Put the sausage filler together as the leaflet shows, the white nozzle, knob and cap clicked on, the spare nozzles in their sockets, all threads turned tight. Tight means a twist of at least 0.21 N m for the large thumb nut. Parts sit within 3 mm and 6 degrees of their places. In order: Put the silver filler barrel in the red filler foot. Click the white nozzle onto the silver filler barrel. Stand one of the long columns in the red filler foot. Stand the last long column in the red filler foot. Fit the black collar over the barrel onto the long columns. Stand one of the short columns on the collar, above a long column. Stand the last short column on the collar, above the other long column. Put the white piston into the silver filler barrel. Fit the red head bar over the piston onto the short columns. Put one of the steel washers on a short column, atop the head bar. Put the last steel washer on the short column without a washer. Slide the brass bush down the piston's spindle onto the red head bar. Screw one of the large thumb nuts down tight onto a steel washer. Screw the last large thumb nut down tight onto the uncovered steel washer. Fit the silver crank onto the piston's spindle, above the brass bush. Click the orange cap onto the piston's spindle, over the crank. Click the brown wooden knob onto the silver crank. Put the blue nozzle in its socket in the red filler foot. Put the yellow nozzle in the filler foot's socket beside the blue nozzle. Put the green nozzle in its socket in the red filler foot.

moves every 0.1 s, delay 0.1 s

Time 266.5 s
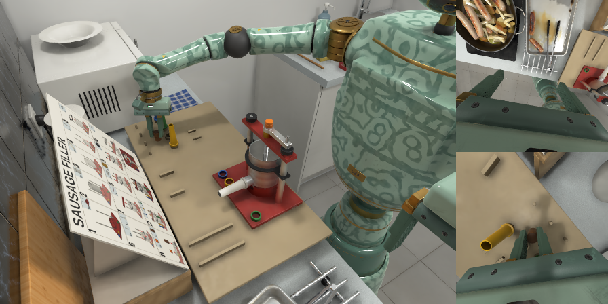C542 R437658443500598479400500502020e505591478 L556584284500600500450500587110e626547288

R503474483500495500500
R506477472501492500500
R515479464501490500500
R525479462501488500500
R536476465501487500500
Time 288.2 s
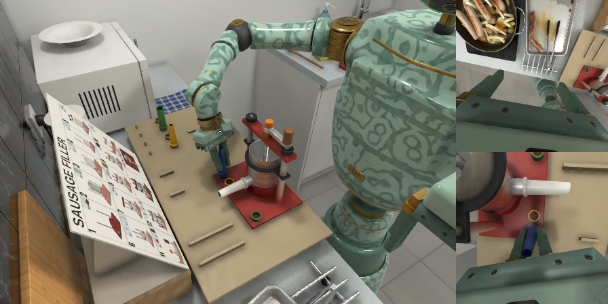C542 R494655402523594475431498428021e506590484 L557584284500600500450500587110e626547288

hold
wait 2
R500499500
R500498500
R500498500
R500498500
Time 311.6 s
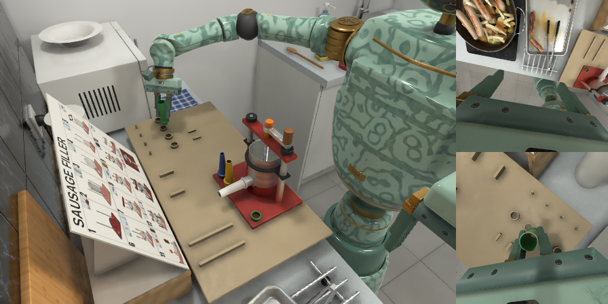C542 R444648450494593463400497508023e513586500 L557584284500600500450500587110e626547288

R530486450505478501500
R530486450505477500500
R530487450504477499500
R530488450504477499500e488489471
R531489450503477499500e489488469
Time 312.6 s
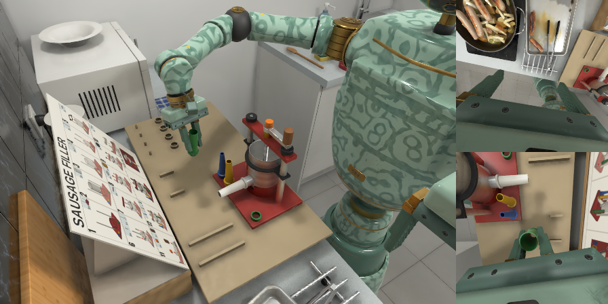C542 R478637397519597482429501430023e503578469 L557584284500600500450500587110e626547288

R538499454499477497500
R539502456499477496500
R541506459498476495500
R542514464497475495500
R543521470497476494500
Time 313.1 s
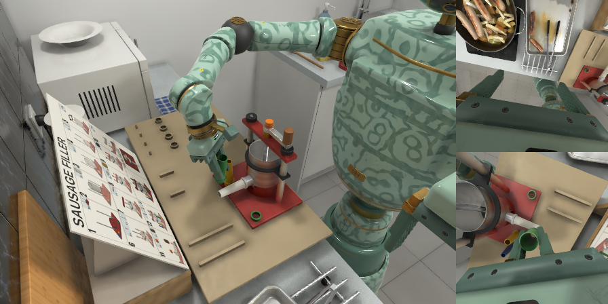C542 R498638375530595491462504408023e504578450 L557584284500600500450500587110e626547288

R539525479497479494500
R532525488497482495500
R524520494497487496500
R516513497498492497500
R508507499499496499500
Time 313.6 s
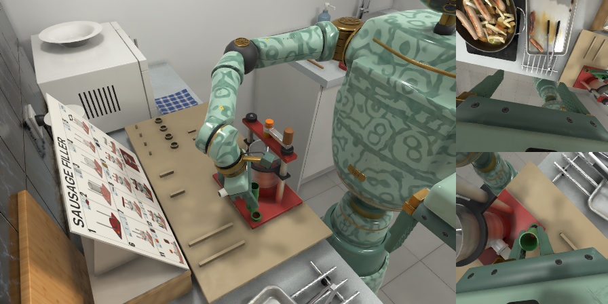C542 R517651365542591500499501400023e507587436 L557584284500600500450500587110e626547288

hold
hold
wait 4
R501501501
R501503501
R500504501
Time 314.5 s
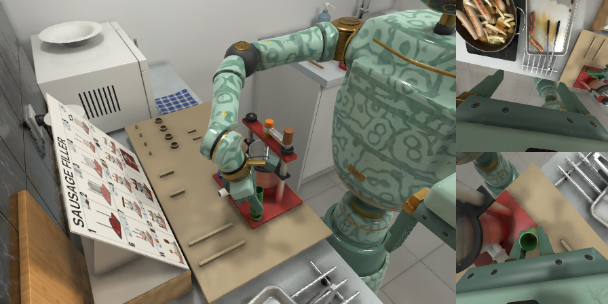C542 R519652365542591501501500400023e507588436 L557584284500600500450500587110e626547288

R500505500499500500500
R500505500
R500504500
R500504501
R501505501
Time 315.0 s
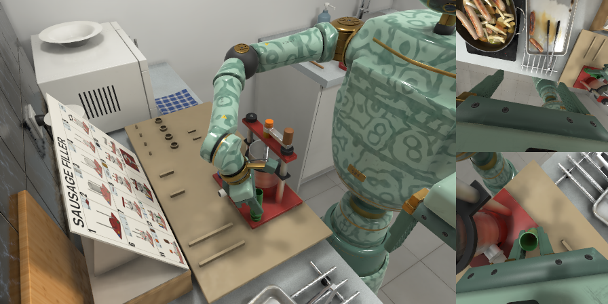C542 R518655365542591500501499400023e507590436 L557584284500600500450500587110e626547288

R501505500
R501505500
R501504500
hold
hold
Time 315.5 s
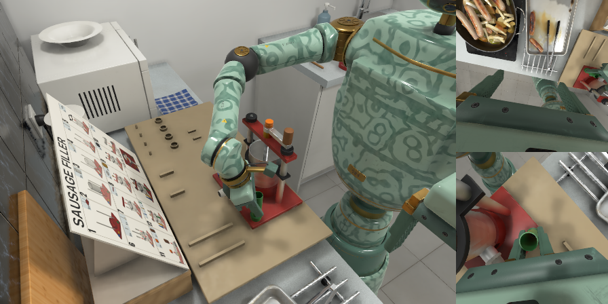C542 R519657365542591500501500400023e507591436 L557584284500600500450500587110e626547288

R500501500500500500517
hold
hold
R500499501
hold
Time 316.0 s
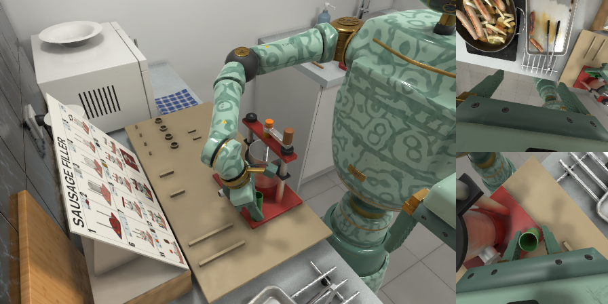C542 R519658365542591500501500400040e507591436 L557584284500600500450500587110e626547288

hold
hold
R497492500
R493483500
R491478500
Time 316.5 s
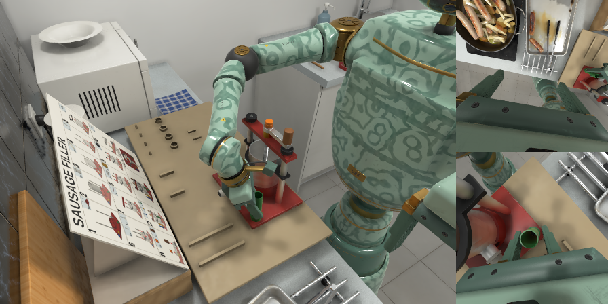C542 R517654365542591500501500400040e507589436 L557584284500600500450500587110e626547288

R490476501
R487471501
R484465500
R484464500
R486468501
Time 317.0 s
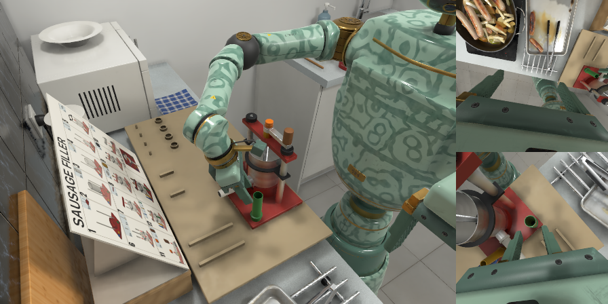C542 R510640365542591500501499400040e507582435 L557584284500600500450500587110e626547288

R489476501
R492483500
R496491500
hold
hold
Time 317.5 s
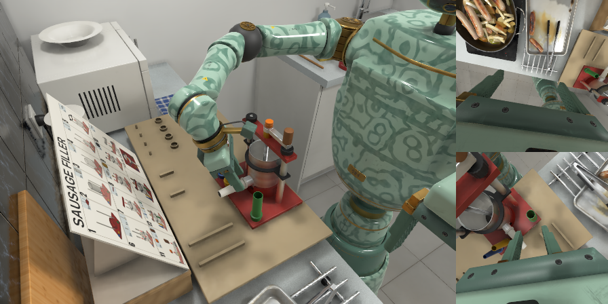C542 R506630365542591500501500400040e508575434 L557584284500600500450500587110e626547288

hold
hold
hold
hold
hold
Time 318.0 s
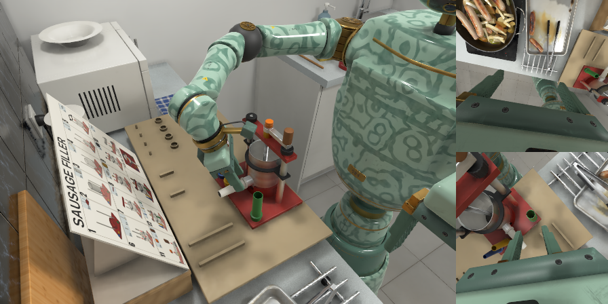C542 R506630365542591500501500400040e508575433 L557584284500600500450500587110e626547288

hold
hold
hold
hold
hold
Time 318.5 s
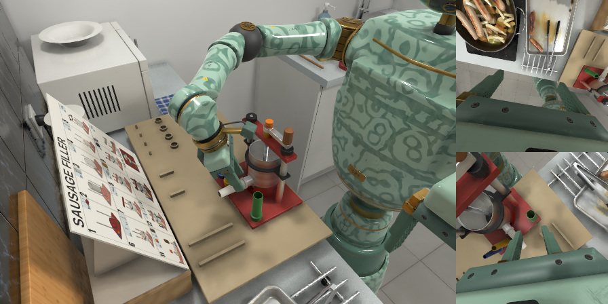C542 R506630365542591500501500400040e508575433 L557584284500600500450500587110e626547288

done
